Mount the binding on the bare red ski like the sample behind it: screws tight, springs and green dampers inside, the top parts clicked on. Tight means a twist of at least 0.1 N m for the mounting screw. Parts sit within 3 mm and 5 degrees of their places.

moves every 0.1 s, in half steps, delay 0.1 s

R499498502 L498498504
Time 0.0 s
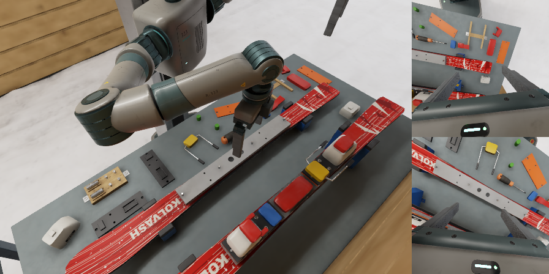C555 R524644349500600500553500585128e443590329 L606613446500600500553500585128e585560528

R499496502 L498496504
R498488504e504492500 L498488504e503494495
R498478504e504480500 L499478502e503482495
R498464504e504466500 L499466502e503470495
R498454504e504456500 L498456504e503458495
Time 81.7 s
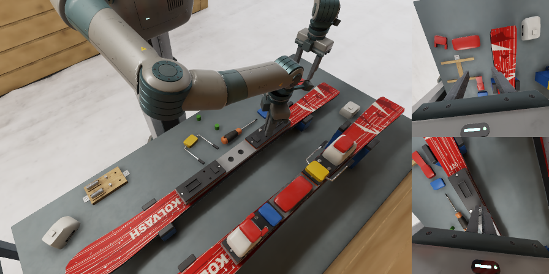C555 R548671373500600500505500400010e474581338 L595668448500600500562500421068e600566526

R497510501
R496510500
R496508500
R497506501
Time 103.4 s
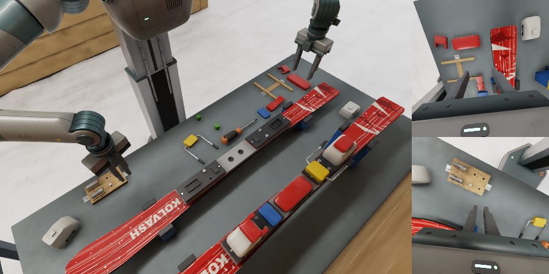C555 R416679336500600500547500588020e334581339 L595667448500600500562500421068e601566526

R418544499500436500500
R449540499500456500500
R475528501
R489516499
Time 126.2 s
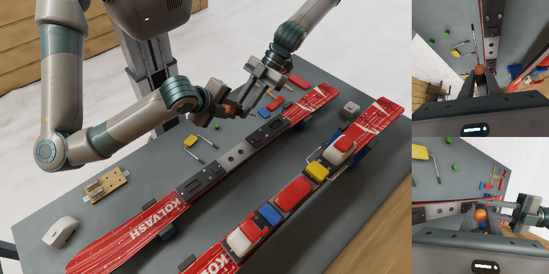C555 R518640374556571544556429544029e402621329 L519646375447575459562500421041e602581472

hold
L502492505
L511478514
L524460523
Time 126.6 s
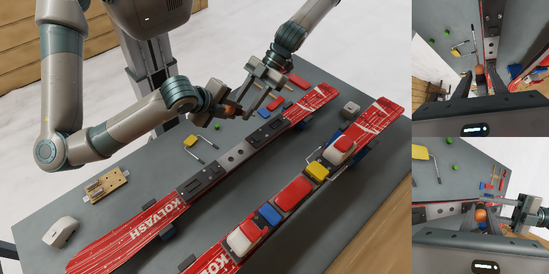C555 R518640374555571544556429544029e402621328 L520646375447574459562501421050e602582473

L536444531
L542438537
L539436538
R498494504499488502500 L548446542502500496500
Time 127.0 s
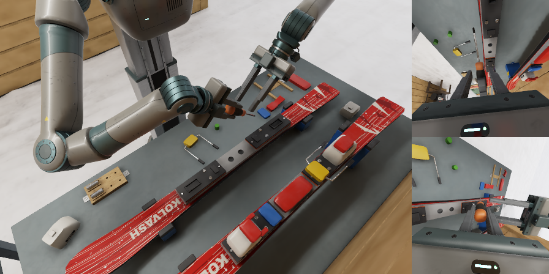C555 R518640374555571544556429544029e402621328 L525638380447574459562500421050e604577480

R495488506496464504500 L562462551508500488500
R495480511489434508500 L583482566513500482500e505460561
R495474513486406511500 L602506583519500476500e503462569
R499472515481386511500 L616526594522500473500e501470574
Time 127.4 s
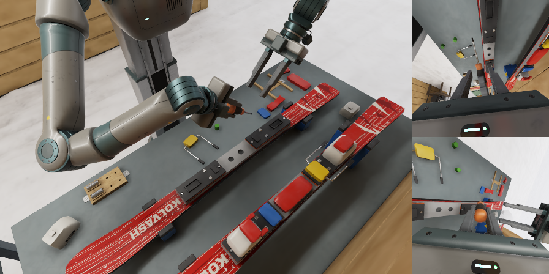C555 R517639375546573550549432554029e407618326 L535631387451578461562500421050e606571490

R502472514479376507500 L621540601523500471500e498476575
R505474512474374503500 L623548602523500471500e494484564
R507476508474374498500e669376507 L621554601524500470500e494490562
R511478505474374494500e656336507 L619558598524500470500e494496553
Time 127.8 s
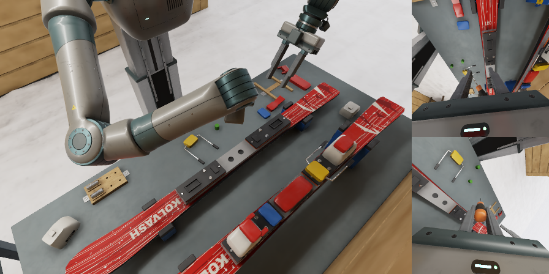C555 R518635377499582557498443582029e441601325 L557638405465590473562500422050e605566506

R514480498476374490500e640320515 L617562597524500470500e493500546
R518484496479374485500e625332532 L613568595524500470500e495504540
R523486494480374481500e610360544 L614572593524500470500e493510532
R528486494484374478500e594376549 L606574587523500471500e495510524
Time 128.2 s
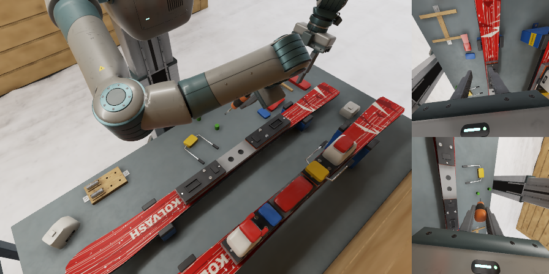C555 R521632377470589533439455565029e463573328 L577649421481597485562500422050e604566514

R531488496489374477500e575408547 L593576578521500472500
R538490497493374474500e555440541 L572572561519500476500e500508504
R540490500497374474500e538466530 L550564543514500480500e501518494
R541492503502374474500e527480522 L529548526511500488500
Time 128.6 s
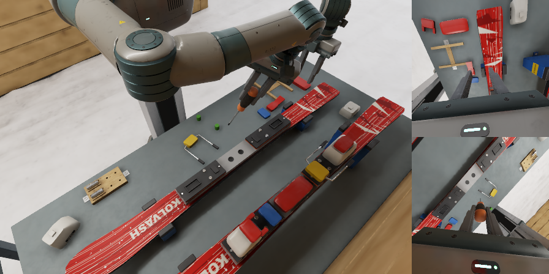C555 R526631376467594507407467517029e472562334 L592660432494600495562500422050e603568516

R542494505507374477500 L513532513506500492500
R544494511512372477500 L503516504
R545496514515372479500 L497510501
R543498517518374482500e489514490
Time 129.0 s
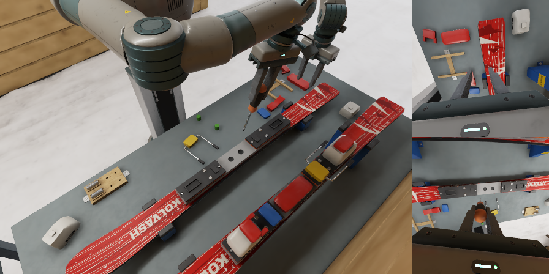C555 R535630377485598490421482441029e474560336 L596667435499600500562500421050e603570515

R541502516521378486500e491516491
R534506517521388490500e491518491
R523512512517406493500
R513516509513432496500
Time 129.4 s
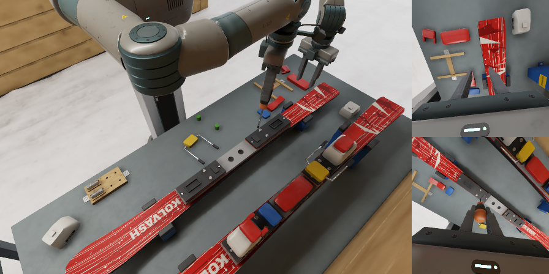C555 R541631380497600495468494405029e473561335 L596668435500600500562500422050e603570515

R504518504508460497500
R498518504
R497514501
R496510500
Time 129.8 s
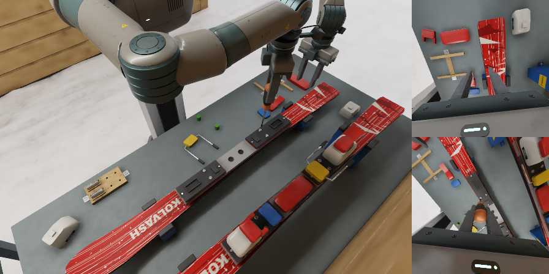C555 R543634381500600501498501400029e472565334 L596668435500600500562500422050e603571515

R497508501
hold
hold
hold
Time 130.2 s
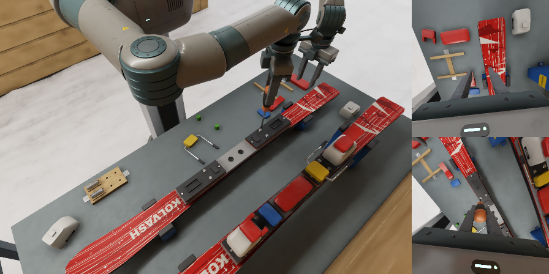C555 R543636381500600501499501400029e472566334 L596668435500600500562500422050e603571515

R496498500
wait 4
R494498499 L496496498
L495496497
hold
L496498500
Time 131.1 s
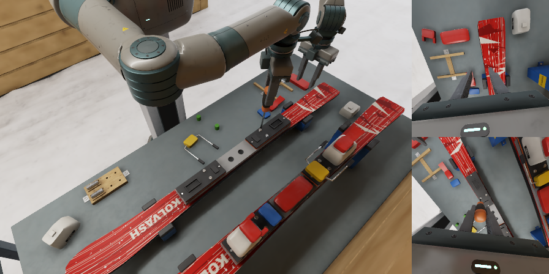C555 R543636381500600501499501400029e471566334 L596668435500600500562500422050e603571515

hold
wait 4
R496500500
R495502502498500499500
R495504502
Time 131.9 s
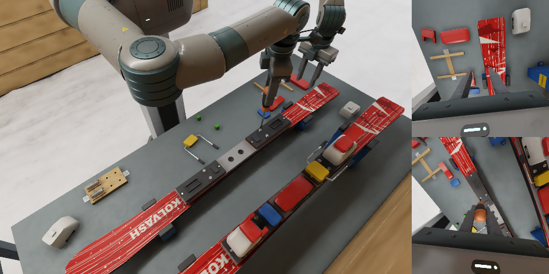C555 R543636380500600501499501400029e471566334 L596668435500600500562500422050e603571515

R496504500
R496504500
R496506500
R496508500
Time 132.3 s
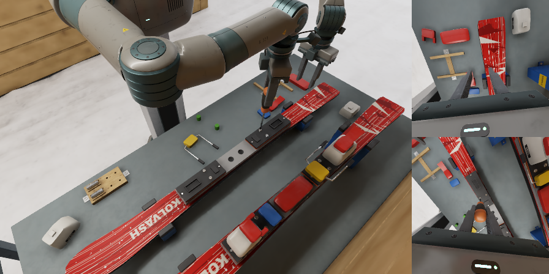C555 R543637381500600500499500400029e471567334 L596668435500600500562500422050e603571515

R497508501
hold
hold
hold
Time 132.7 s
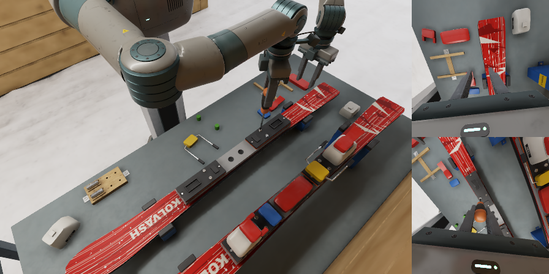C555 R543638381500600500499500400029e471567334 L595668435500600500562500422050e603571515

R497506501500548500500
R497506501500594500500
R497506501500630500500e503512504
R497504501500644500500
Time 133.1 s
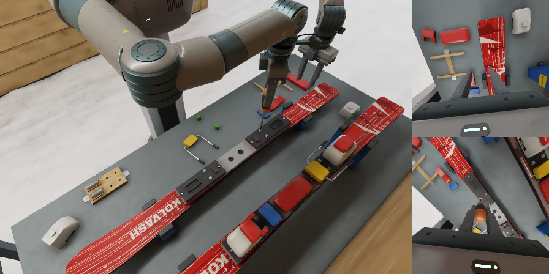C555 R543638381500600500469500405029e472568334 L595668435500600500562500422050e603571515

R497506501500648500500
R497506501500650500500e503514504
R497506501500648500500
R497506501500648500500
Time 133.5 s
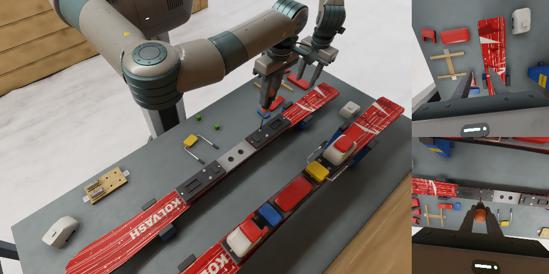C555 R543638381500600500414500450029e472569334 L595668435500600500562500422050e603570514

R497504501500648500500e504512504
R497504501500650500500
R497504501500650500500
R498504499500650500500
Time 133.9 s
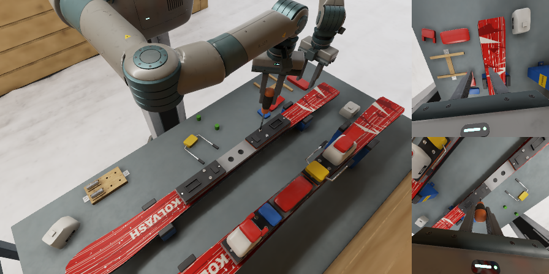C555 R543638381500600500405500531029e472571334 L595668435500600500562500422050e603570514

R498504499500648500500
R498504499500648500500e501514503
R496504498500648500500
R496504498500650500500
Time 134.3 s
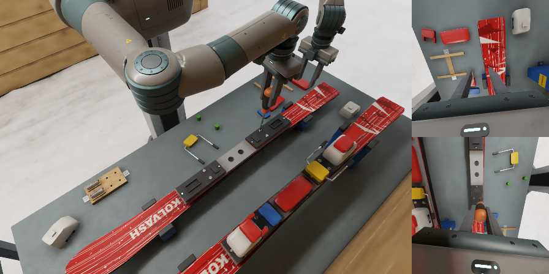C555 R543638381500600500460500592029e472573335 L595668435500600500562500422050e603570514

R496504498500650500500
R496504498500650500500
R496504498500648500500e500520504
R494504499500648500500
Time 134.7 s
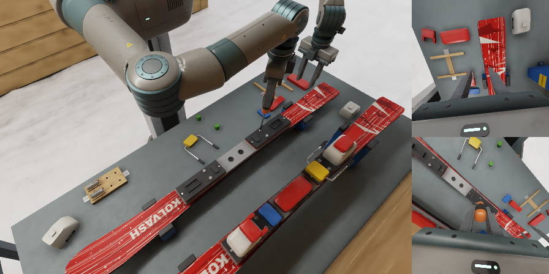C555 R543638380500600500552500586029e471576335 L596668435500600500562500422050e603570515

R494504499500648500500
R494504499500650500500e500522504
R496504500500644500500
R496504500500606500500
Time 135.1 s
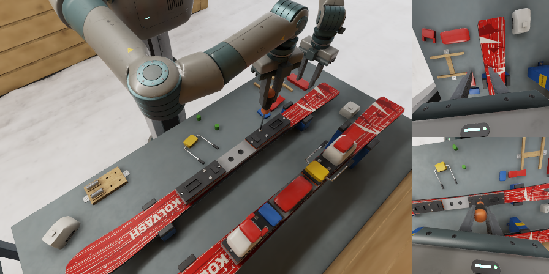C555 R543638380500600500598500519029e471579335 L595668435500600500562500422050e603570514

R496504500500560500500
hold
R496504500500508500500
hold
